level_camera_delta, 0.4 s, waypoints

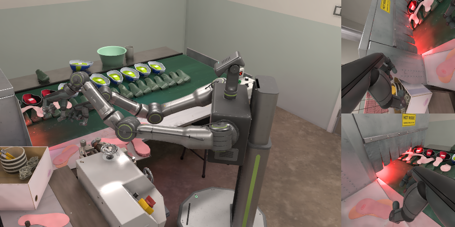R -523 974 1504, -29 80 -53, -88 0 48, 30, tips 19 22 128, 20 88 129, 7 52 88, -12 48 79, -25 47 71. L -556 809 1294, -20 85 -49, 93 0 -38, 36, tips 17 -19 135, 18 -93 136, 7 -52 88, -12 -48 78, -25 -46 71. Camera 1113, 1 51 86, 100 -2 0

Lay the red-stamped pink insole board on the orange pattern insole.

done
